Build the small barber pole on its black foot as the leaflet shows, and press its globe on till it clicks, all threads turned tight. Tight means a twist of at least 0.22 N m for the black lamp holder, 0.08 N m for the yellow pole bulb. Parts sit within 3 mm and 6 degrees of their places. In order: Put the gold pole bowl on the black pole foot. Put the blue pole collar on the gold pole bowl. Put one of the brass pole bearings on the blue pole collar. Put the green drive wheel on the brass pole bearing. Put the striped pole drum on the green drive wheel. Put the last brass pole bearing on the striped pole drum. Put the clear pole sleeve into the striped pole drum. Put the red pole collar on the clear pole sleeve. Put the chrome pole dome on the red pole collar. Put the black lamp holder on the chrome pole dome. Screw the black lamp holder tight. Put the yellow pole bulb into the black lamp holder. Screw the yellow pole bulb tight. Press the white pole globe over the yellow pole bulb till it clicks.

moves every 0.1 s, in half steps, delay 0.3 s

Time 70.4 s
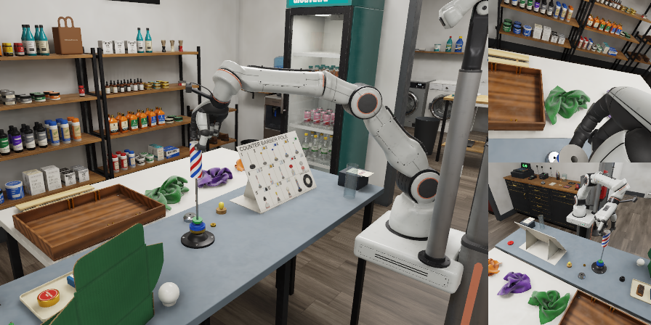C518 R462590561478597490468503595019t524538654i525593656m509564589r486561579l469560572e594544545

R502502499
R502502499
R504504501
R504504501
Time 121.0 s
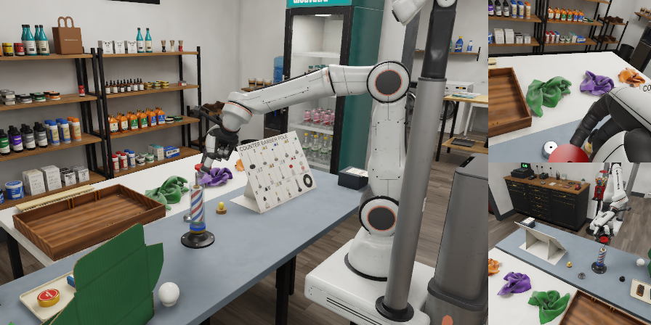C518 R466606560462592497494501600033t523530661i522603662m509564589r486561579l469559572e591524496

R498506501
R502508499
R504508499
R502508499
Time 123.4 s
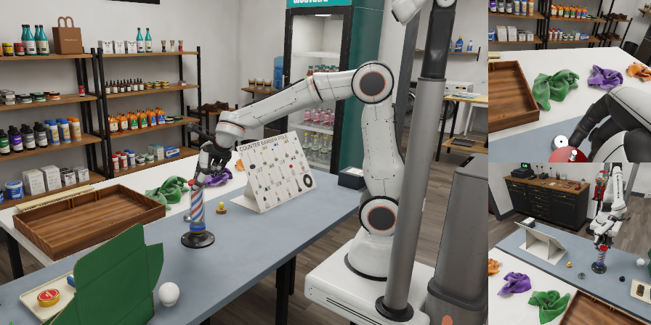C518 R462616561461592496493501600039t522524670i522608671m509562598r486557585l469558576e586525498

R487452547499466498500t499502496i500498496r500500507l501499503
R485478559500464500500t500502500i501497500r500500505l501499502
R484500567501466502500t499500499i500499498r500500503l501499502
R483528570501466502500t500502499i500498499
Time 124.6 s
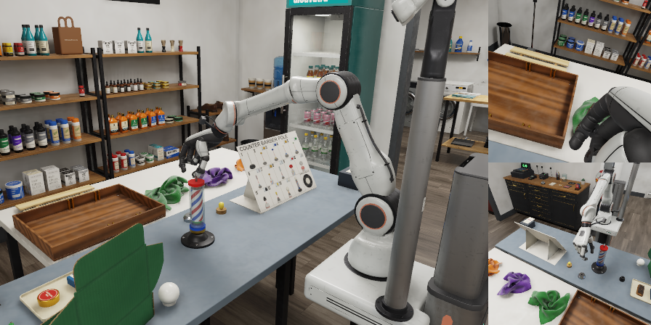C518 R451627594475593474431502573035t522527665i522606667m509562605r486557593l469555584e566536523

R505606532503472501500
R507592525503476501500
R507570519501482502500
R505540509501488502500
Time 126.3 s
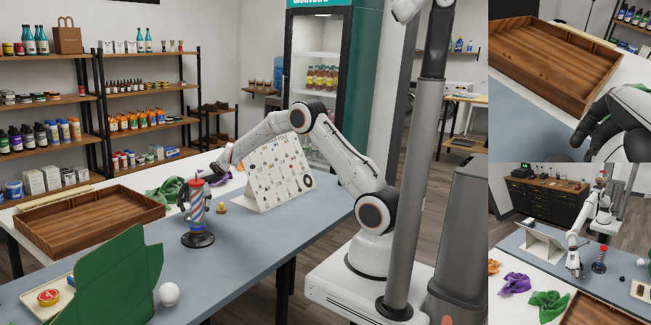C518 R451670602484594469412501548037t522527665i522607667m509562606r486557593l469556585e552558545

R502508499t502512490i502489490
R502504499t500503499i500498500m500500499
Rt499504503i500496504m500500496r500501497l501501497
R502500499t499509501i501490501m500499495r500500496l501501496
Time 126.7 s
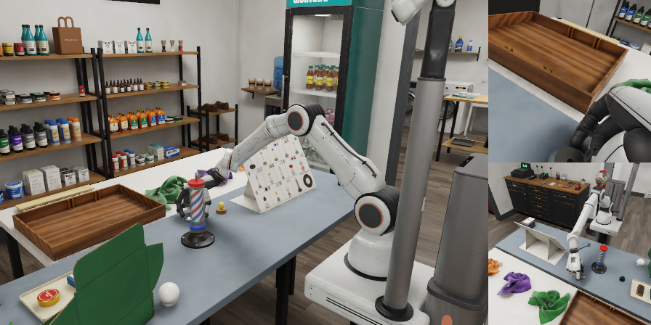C518 R450674601484593468412501548029t523532657i523602658m509562606r486557593l469556585e551560546

Rt500511499i501489498m500500495r500500496
Rt501511496i502489495m500500495r499500496l501501496
Rm500500496r499500496
Rm500500496r500501496l500501497
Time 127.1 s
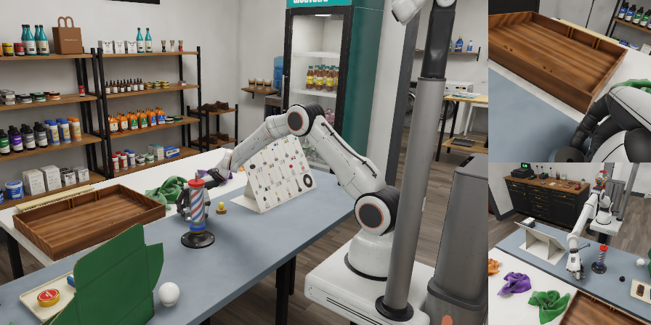C518 R450674601483593469412501548028t523532661i523601662m509562600r486557589l470556581e551559546

R503490497500502500500t500511497m500500496r500501496l500501497
R503468497500504500500m500500496r500501496l500501497
R502438495500510500500i501490497m500500496r500501496l500501497
R502412493500518500500
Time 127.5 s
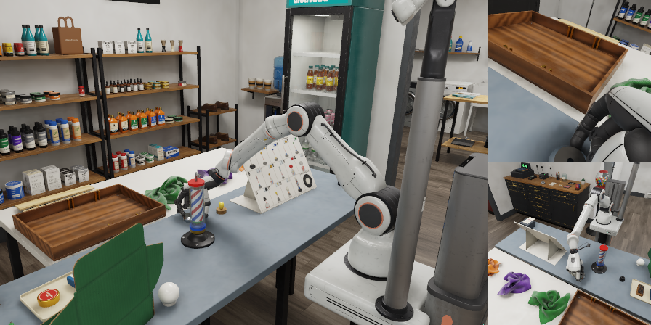C518 R450674601484593469413501548028t523532659i523601661m509562595r486558585l470558577e552559545

R504398488500526500500m500501497r499502498l500501498
R510392486500530500500
R517392481500530500500
R521394475501532497500m500501500r500502499
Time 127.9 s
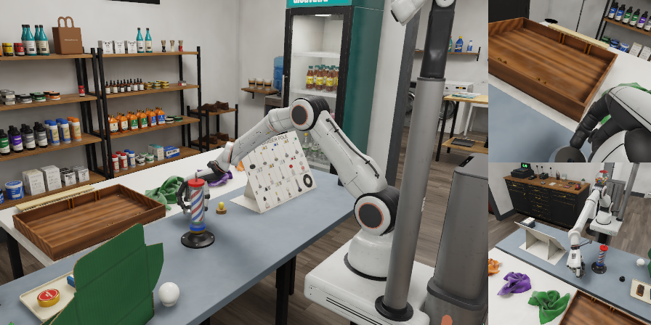C518 R450657600479593471420501560028t522532659i523601661m509562590r486559581l469559573e557549538

R526402472501532497500
R529408468499532498500
R533420469499532498500
R533424467499532498500
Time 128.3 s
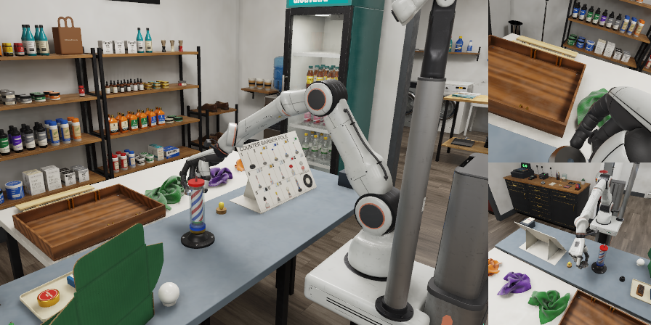C518 R453638596473593476435500576029t522532659i523601661m509563589r486561580l469560573e567535523

R533428463499530498500
R534434458499532496500
R536438453499534496500
R534446447501536496500
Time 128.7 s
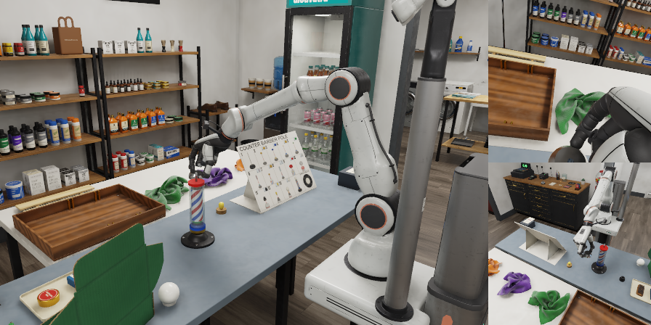C518 R461619589467593484457500591029t522532659i523601661m509564589r486561579l469560573e578528510

R530456442501538497500
R524468436499538498500
R521478433499536496500
R514490433499536496500
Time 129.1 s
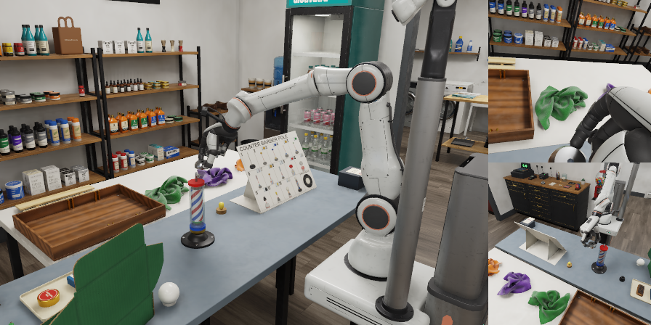C518 R467608580464593492480500598029t522532659i523601661m509564589r486561579l469560573e588524500

R511500435499534498500
R506504445499528498500
R504504458499520496500
R503504478499510496500
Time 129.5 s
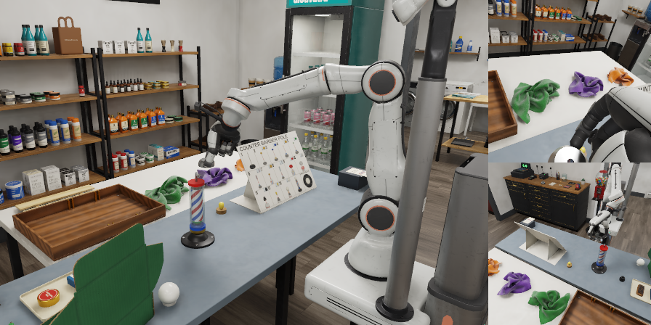C518 R471605566463593503508500600029t522532659i523601661m509564589r486561579l469560573e591524496

hold
hold
hold
hold
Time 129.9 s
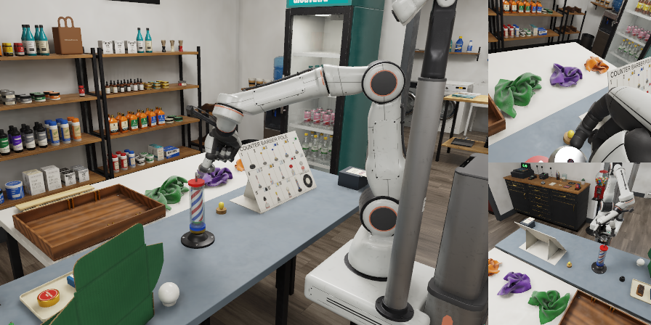C518 R471606559465593508521500598029t522532659i523601661m509564589r486561579l469560573e589524495

R485500505499500503500
R465502508498500505500
R457504511
R463504509499500503500
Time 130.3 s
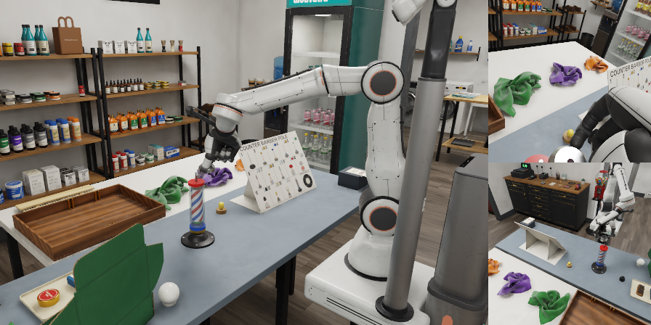C518 R471606559465593507520500598029t522532659i523601661m509564589r486561579l469560573e588524496

R480504505
R496504501
R504506501
R504508501501500502500
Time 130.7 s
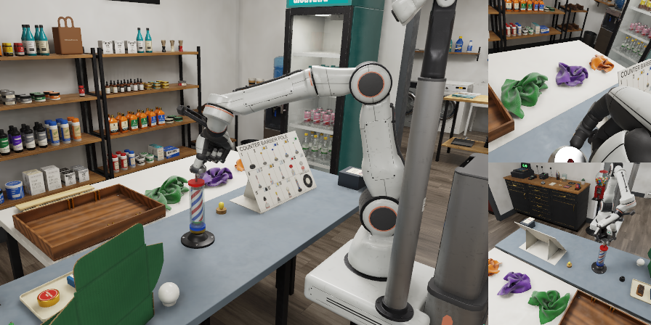C518 R462607561463593506520502598029t522532659i523601661m509564589r486561579l469560573e581525498

R502510499
R502508499t502511498
hold
R504500501
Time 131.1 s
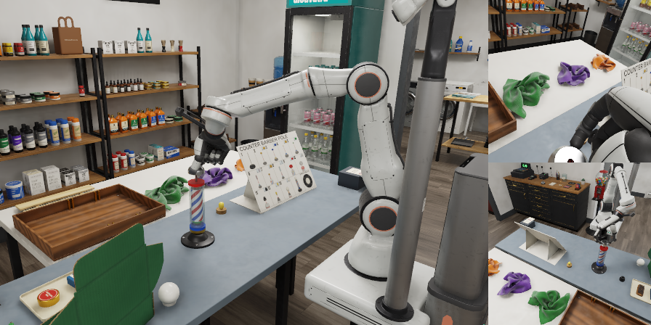C518 R462609561463593506520502598029t522532659i523601661m509564589r486561579l469560573e581525498

hold
hold
R503514501
R502530499t501508498i501492498
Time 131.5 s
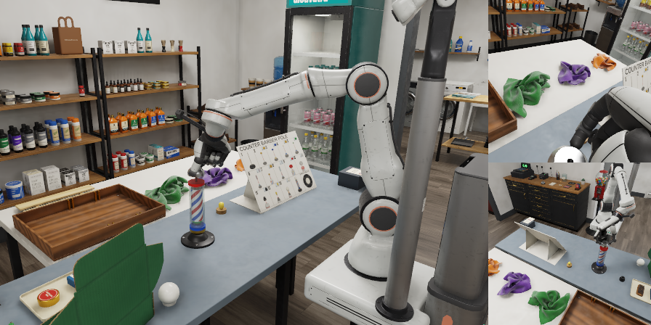C518 R462610561463593506520502598029t523532660i523601661m509564589r486561579l469560573e581525498

R502534499t500503499i500497499
R502524499t500500501i500500501
R504510501t497499503i499501503
R504504501t498499503i499502505
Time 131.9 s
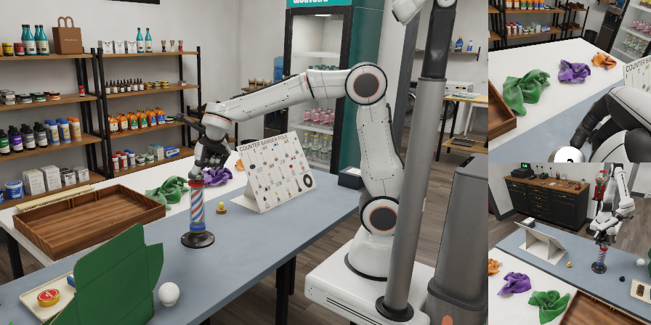C518 R462615561463593506520502598029t523532660i523601661m509564589r486561579l469560573e579526498

Rt497498506i499502506
Rt499498507i500502507
Rt498498506i501502506
Rt502497504i501501502m500500502r500499501l500499501
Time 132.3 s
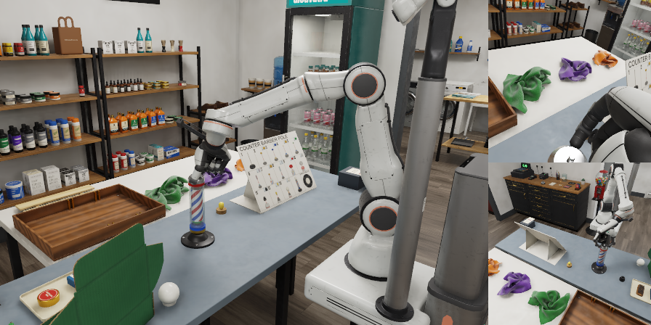C518 R462617561462593506520502598034t521529663i521605666m509564589r486561579l469560573e579526498

Ri500501500
Rt503490504i499511504m500499503r500499502
Rt502478506i499527507m500498507r500499502l501500502
Rt500468504i500535504m500500509r500499505l501497504
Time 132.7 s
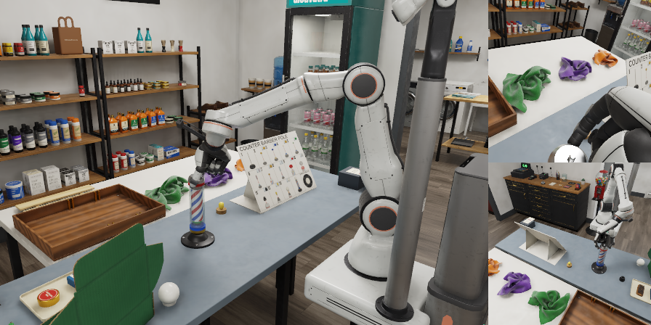C518 R462617561463593506520502598039t521525671i522607672m509564591r486560580l468559573e579526498

Rt500471500i501521500m500500509r500498510l502496506
Rt502482498i501512498m500500508r500498509l501499505
Rt499493499r500499507l501500503
Ri500504499l500500502
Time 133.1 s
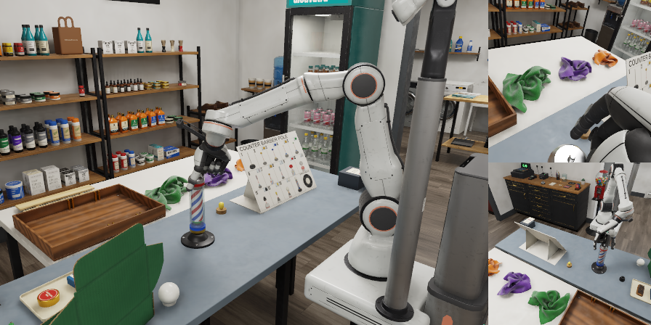C518 R462617561463593506520502598090t522491677i521643678m509563601r486558587l469556578e579526498

Rl500500502
Rl500500503
R503488501
R503470501l501500502
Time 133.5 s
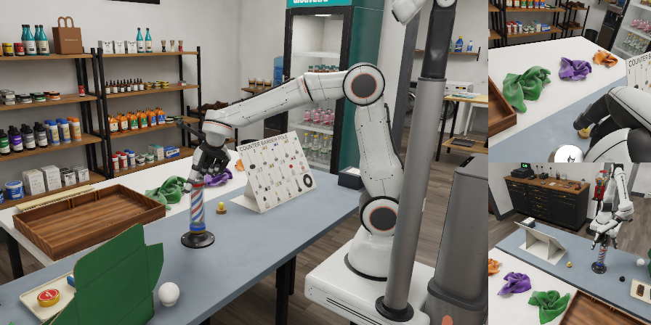C518 R462617561463593506520502598100t522484675i522649676m509562606r486557594l469556582e579526498

R497458497500498500500
R486460490499496498500
R468474482498492494500t500510502i500495502
R449492470499488492500t500516501i500489502
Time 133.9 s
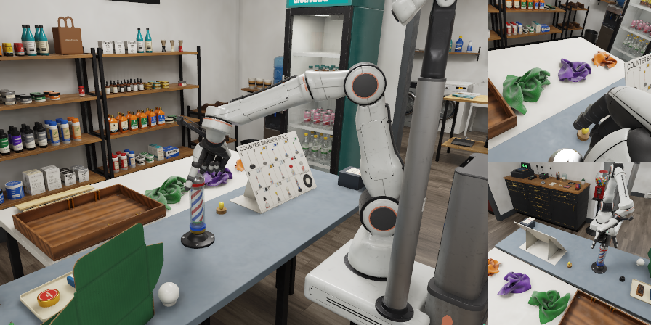C518 R462612561463593506520502598100t521485675i522649676m509562606r486557594l470556584e580526498

R434508458500484487500t500514501i500489502
R426522448499480485500t500510499i500492499
R429538445499478485500t500511500i500497498
R438552446500476487500t500512500
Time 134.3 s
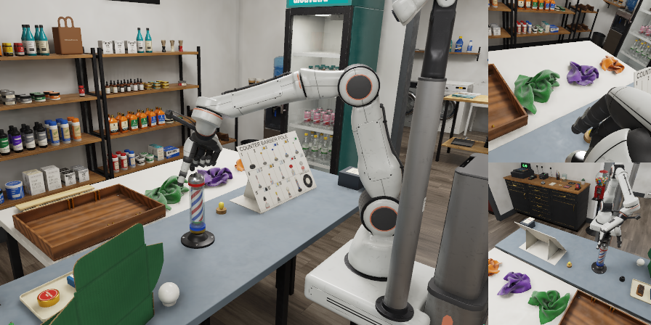C518 R449611552470596502510501599075t522501677i522633681m509562606r486557594l470556585e572528499

R446566449500476487500t500512500i500494499
R454576455500478487500t499510500i499490500
R462584460502480487500t499510500i499489500
R470590464502478489500t500509500i500489500
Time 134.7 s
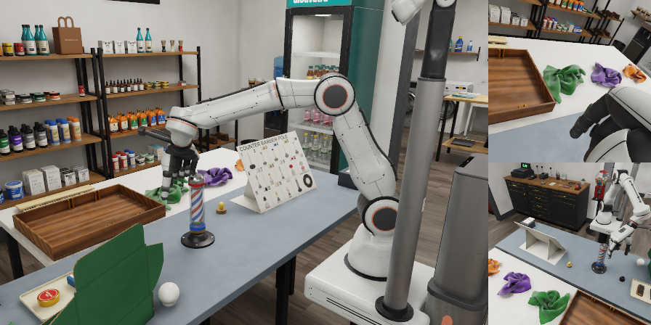C518 R438621542481598498495501600060t522514677i522629678m509562606r486557594l470556585e557534498

R476592468502478489500t500508500i500489500
R477588472502480489500t500508500i500489500
R481578477503482490500t500508500i500488500
R488560483502486493500t500509500i500487500
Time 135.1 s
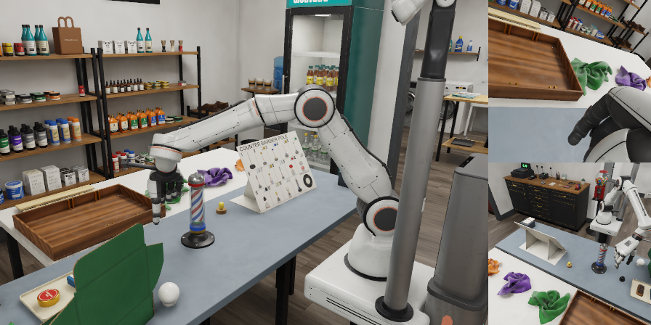C518 R431641534492600498480501598041t521525677i521614678m509562606r486557594l470556585e545542497

R495532491501492497500t500499500i500497500
R501512496t501507498i501492498m500500498r500500498l500500498
Rt500503500i500495500m499500500r499500500l500499500
Rm500500501r500500501l500500501
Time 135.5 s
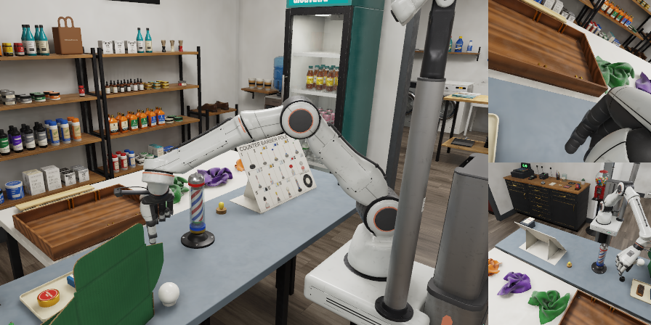C518 R427654530499600499470501595026t521534677i521600678m509562606r486557594l470556585e538548496

Rt500498500i499501500m500500501r500500501
Rt501508499i501492498m500500498r500500498l501500498
R501508502t500501500i500499500m499500500r500499500l501500500
R498526501m500500501r500500501
R496540499r500500501l500500501
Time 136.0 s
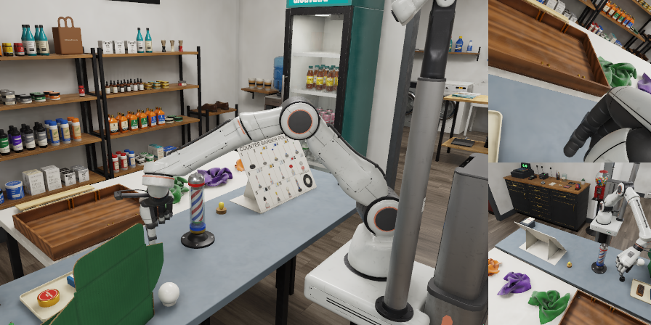C518 R427655530499600499469500595021t521536676i522596678m509562605r486557594l470556585e538548496

R497542499
R499536498
R504530499
R502520499t500506500i500494500
